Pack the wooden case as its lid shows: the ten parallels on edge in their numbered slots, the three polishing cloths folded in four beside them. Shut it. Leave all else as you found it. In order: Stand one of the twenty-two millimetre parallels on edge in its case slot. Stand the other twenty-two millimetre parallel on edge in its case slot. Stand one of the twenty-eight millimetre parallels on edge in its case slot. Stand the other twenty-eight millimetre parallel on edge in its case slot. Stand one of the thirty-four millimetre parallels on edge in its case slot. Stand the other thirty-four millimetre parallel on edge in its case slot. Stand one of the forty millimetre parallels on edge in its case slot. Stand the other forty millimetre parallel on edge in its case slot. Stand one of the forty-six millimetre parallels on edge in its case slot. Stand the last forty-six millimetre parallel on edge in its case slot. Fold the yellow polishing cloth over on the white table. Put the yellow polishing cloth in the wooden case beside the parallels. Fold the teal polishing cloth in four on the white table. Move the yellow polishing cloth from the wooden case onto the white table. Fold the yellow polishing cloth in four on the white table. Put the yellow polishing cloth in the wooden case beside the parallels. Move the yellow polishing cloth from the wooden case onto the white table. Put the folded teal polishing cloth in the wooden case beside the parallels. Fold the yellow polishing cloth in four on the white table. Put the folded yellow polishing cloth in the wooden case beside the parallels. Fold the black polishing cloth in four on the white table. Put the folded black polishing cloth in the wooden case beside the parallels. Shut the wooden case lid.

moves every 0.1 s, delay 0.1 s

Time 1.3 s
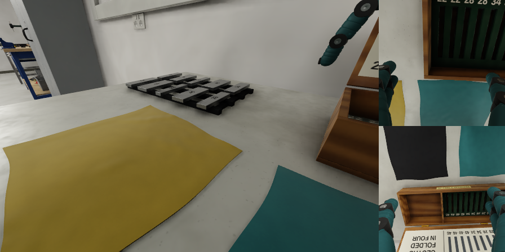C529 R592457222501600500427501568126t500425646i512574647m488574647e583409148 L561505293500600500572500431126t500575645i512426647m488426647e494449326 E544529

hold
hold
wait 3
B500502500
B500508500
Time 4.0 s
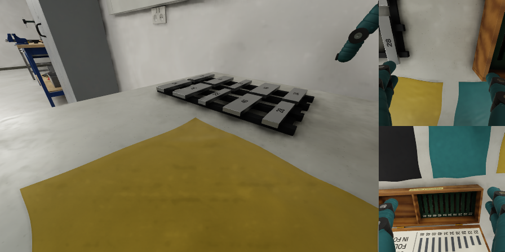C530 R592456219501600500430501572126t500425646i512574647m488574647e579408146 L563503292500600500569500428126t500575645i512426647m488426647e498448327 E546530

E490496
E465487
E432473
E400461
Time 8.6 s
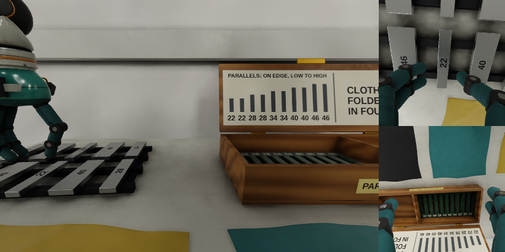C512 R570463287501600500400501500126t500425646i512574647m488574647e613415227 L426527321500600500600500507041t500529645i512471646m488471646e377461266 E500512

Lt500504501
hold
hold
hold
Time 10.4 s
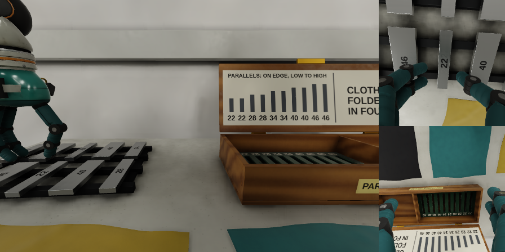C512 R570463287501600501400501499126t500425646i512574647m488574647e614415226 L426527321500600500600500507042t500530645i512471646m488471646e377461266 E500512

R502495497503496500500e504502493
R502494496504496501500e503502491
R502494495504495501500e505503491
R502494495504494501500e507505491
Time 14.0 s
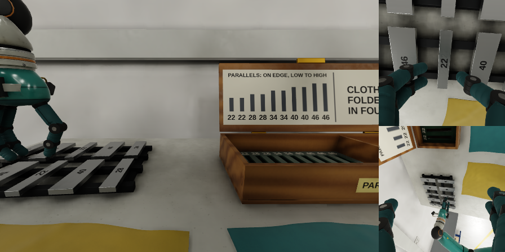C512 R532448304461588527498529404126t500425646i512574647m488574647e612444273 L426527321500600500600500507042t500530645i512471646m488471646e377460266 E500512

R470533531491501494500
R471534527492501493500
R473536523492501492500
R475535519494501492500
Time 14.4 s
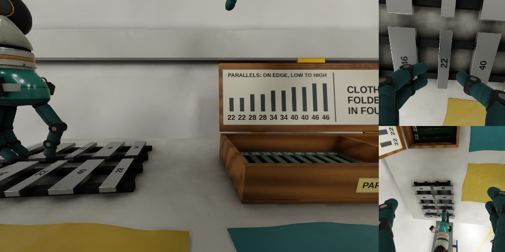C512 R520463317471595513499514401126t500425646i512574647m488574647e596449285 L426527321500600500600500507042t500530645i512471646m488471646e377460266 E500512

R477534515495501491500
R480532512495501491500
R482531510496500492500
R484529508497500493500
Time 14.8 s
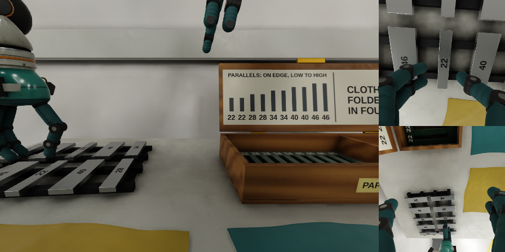C512 R511478323484599505499505400126t500425646i512574647m488574647e582453292 L426527321500600500600500507042t500530645i512471647m488471647e377460266 E500512

R486526506498500493500
R488522504499500493500
R490518503499500494500
R492515503499500496500
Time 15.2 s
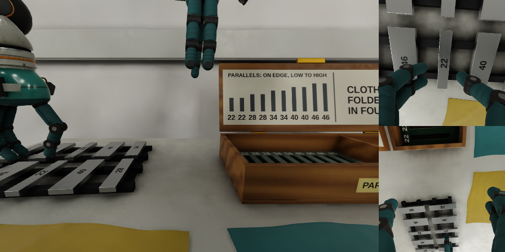C512 R505489326495600501500501400126t500425646i512574647m488574647e572456295 L426527321500600500600500507042t500530645i512471646m488471646e377460266 E500512

R494512502499500497500
R496509501500500497500
R497505501500500498500
R499502500
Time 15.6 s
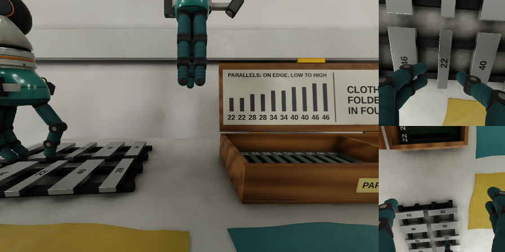C512 R503494326500600500500500400126t500425646i512574647m488574647e567458296 L426527321500600500600500507042t500530645i512471646m488471646e377460266 E500512

hold
hold
hold
L500501500
L500503501
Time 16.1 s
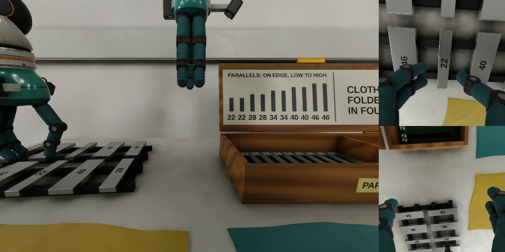C512 R503494326500600500500500400126t500425646i512574647m488574647e567458296 L426527321500600500600500507042t500530645i512471646m488471646e377460266 E500512

L501508501t500495499i500504499m500504499
L502512502t500497500i500503500m500503500
L503515502t500494499i500505499m500505499
L503517502t500485496i500512497m500512497
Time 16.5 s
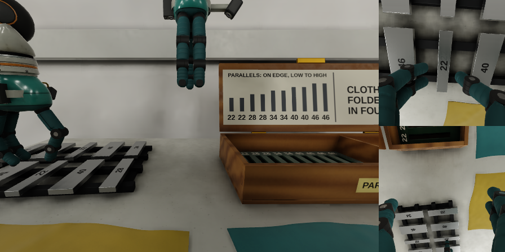C512 R503494326500600500500500400126t500425646i512574647m488574647e567458296 L426530322500600500600500507037t500527645i512473646m488473646e377462267 E500512

L501516501t500498500i500502500m500502500
L500514501t500494498i500505499m500505499
L500512501t500507503i500495502m500495502
L500510500
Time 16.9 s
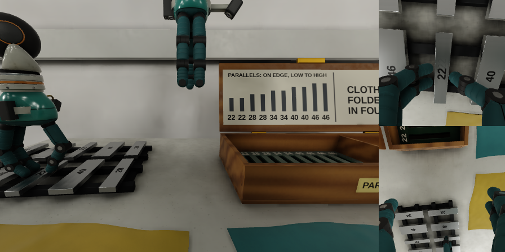C512 R503494326500600500500500400126t500425646i512574647m488574647e567458296 L427537322500600500600500507024t500520643i512479645m488479645e378465268 E500512

L500506500t500506502
hold
hold
hold
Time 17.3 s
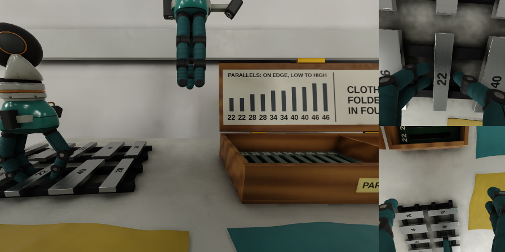C512 R503494326500600500500500400126t500425646i512574647m488574647e567458296 L427540323500600500600500507033t500526645i512476647m488476647e378466269 E500512

Lt500496500i500504500m500504500
L500500500t500492500i500507500m500507500
Lt500492498i500506499m500506499
Lt500498500i500502500m500502500
Lt500496500i500505500m500505500
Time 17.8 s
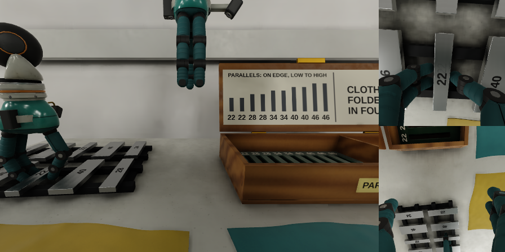C512 R503494326500600500500500400126t500425646i512574647m488574647e567458296 L427540323500600500600500507021t500519645i512481646m488481646e378466269 E500512

Lt500502501
hold
Lt500490496i500507497m500507497
Lt500476489i500514494m500514494
Lt500466481i500522489m500522489
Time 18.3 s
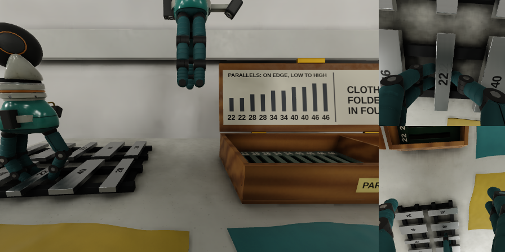C512 R503494326500600500500500400126t500425646i512574647m488574647e567458296 L427540323500600500600500507018t500519645i512484646m488484646e378466269 E500512

Lt500468482m500523489
Li500524489m500524489
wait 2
L500499500
L500498500
L500494500
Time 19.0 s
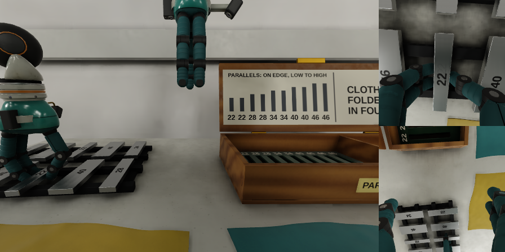C512 R503494326500600500500500400126t500425646i512574647m488574647e567458296 L427540322500600500600500507015t500516644i512484646m488484646e378466269 E500512

L501489500
R500500500 L501486500
L502484500500500499500
L505484500500500495500
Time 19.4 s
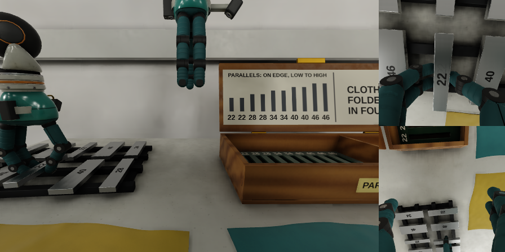C512 R503494326500600500500500400126t500425646i512574647m488574647e567458296 L427535323500600500600500507015t500516644i512484646m488484646e378464268 E500512

L508484501500501491500
L511486501501501488500
L514487501501501485500
L515487500501501484500
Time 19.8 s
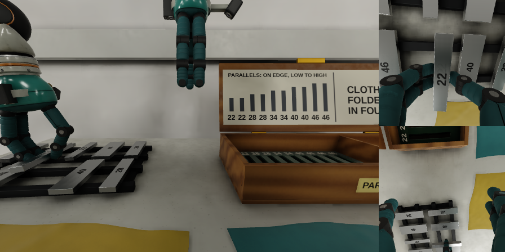C512 R503494326500600500500500400126t500425646i512574647m488574647e567458296 L432529323515599501599485506015t500516644i512484646m488484646e376463266 E500512

L516486501501501484500
L517487501501501483500
L516487502501500483500e496500494
L516487501501500483500e496500494
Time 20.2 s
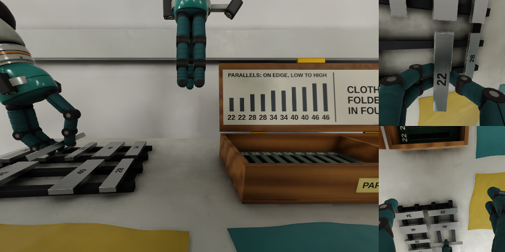C512 R503494326500600500500500400126t500425646i512574647m488574647e567458296 L440523323539592501592461504015t500516644i512484646m488484646e374464263 E500512

L516487501501501483500
L516488501501501484500
L516488501501501484500
L516488501501501483500t500470484
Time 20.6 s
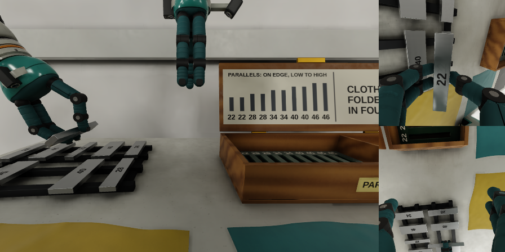C512 R503494326500600500500500400126t500425646i512574647m488574647e567458296 L448517324560580502580440503015t500516644i512484646m488484646e372464260 E500512

L516488501501501483500
L516488501501501484500
L515489501501501485500
L513490501501500487500
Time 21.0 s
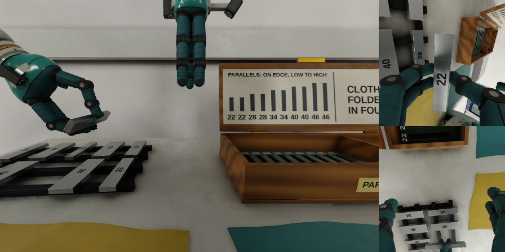C512 R503494326500600500500500400126t500425646i512574647m488574647e567458296 L455512324578562501562422501015t500516644i512484646m488484646e372469259 E500512

L511492501500500489500
L507495500500501493500
L504497500500500496500
hold
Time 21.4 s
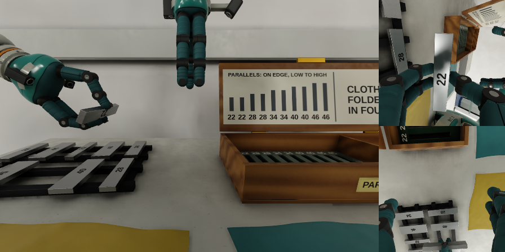C512 R503494326500600500500500400126t500425646i512574647m488574647e567458296 L459508324586551501551414501015t500516644i512484646m488484646e372473260 E500512

hold
hold
L501500500500500499500
L504500501500500498500
L510500501500501495500
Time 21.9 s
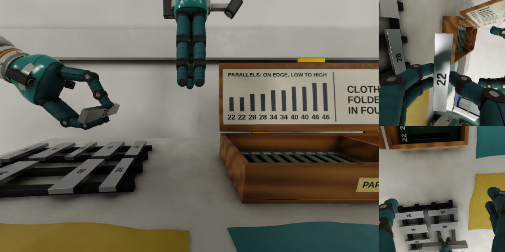C512 R503494326500600500500500400126t500425646i512574647m488574647e567458296 L460508324587549501549413501015t500516644i512484646m488484646e371473259 E500512

L516500501501501492500
L522500502501500489500
L527500503500500487500e508520509
L530501503500500486500e511524510
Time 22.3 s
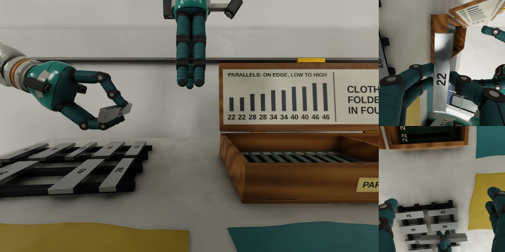C512 R503494326500600500500500400126t500425646i512574647m488574647e567458296 L468508325593537501537407500015t500516644i512484646m488484646e373479262 E500512

L531500502500500485500t500471485i500525488m500525488e513529510
L531500502500501485500e515531509
L531501503500501485500e517533509
L530500503501500486500e518530509
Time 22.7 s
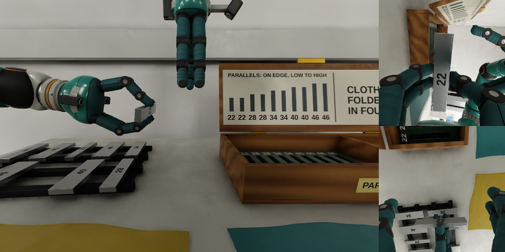C512 R503495326500600500500500400126t500425646i512574647m488574647e567458296 L482508326599515500515401500015t500516644i512484646m488484646e379491266 E500512

L529502501500500489500e518526508
L527499501500500493500
L526500500500500496500
L521500500
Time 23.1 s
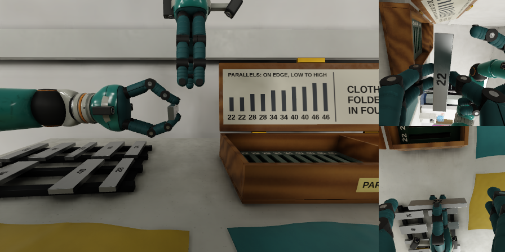C512 R503494326500600500500500400126t500425646i512574647m488574647e567458296 L495507327600501500501400500015t500516644i512484646m488484646e387502270 E500512

L516500500
L509499500
L505499500
hold
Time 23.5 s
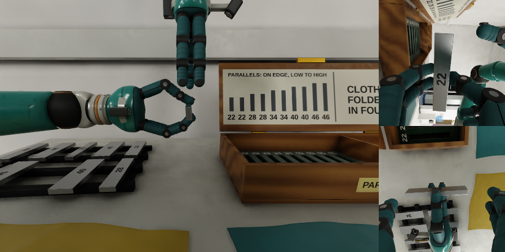C512 R503494326500600500500500400126t500425646i512574647m488574647e567458296 L501507327600500499500400500015t500516644i512484646m488484646e391504273 E500512

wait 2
R500501500
R500502501e501495499 L500500499
R499505503e501493499 L500500499500500501500
R499508505e500496499
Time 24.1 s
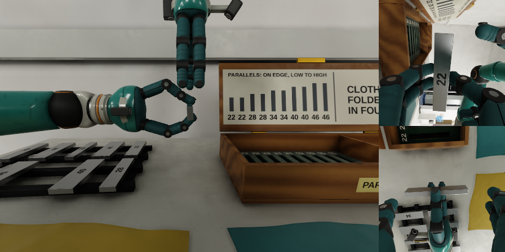C512 R503495327500600500500500400126t500425646i512574647m488574647e567457296 L501507327600500500500400500015t500516644i512484646m488484646e391504273 E500512

R500513506 L500500500500500502500
R500513506
R500516504 L500500500500500502500
R499514502
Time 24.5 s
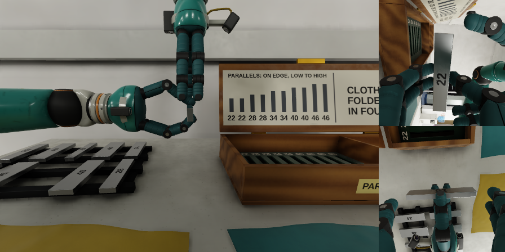C512 R502500329500600500500500400126t500425646i512574647m488574647e567458296 L501508326600502500502400500015t500516644i512484646m488484646e391503273 E500512

R500511501 L500498500500500501500
R500509500 L500499500500500501500
R500505500 L500499500500500501500
R500502500
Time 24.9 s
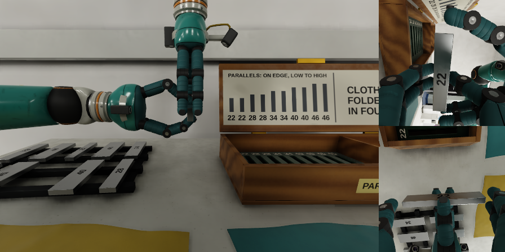C512 R502505330500600500500500400126t500425646i512574647m488574647e567461297 L501508326600504500504400500015t500516644i512484646m488484646e391502274 E500512

R500501500
hold
hold
hold
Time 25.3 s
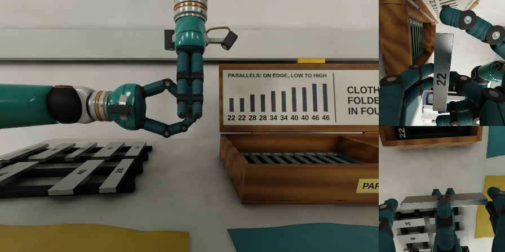C512 R502506330500600500500500400126t500425646i512574647m488574647e568462297 L501508326600505500505400500015t500516644i512484646m488484646e391501274 E500512

Rt500508500i500492500m500492500
Rt500507501i500499500m500499500
Rt500506502i500496501m500496501
Rt500502499i500496499m500496499
Ri500496500m500496500
Ri500497499m500497499
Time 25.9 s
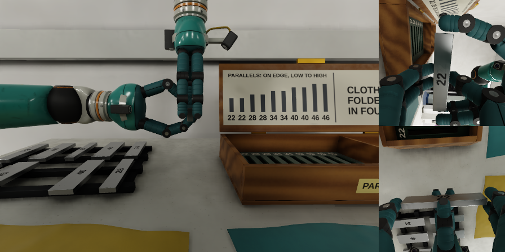C512 R502506330500600500500500400119t500432647i512568647m488568647e568462297 L501508326600505500505400500015t500516644i512484646m488484646e391501274 E500512

Rt500502500i500502500m500496500
Rt500503500
Rt500503501i500496501m500498501
Rt500509502i500490502m500494502
Rt500513503i500486502m500490502
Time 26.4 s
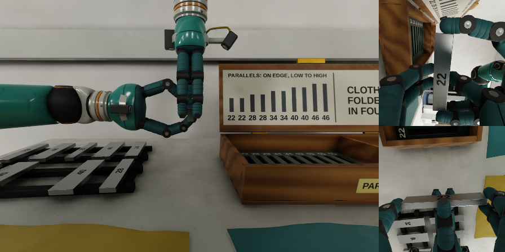C512 R502506330500600500500500400113t500435646i512567647m488563647e568462297 L501508326600505500505400500015t500516644i512484646m488484646e391501274 E500512

Ri500489502
Rt500512502i500490501m500492501
Rt500512501i500492501m500494501
Rm500494500
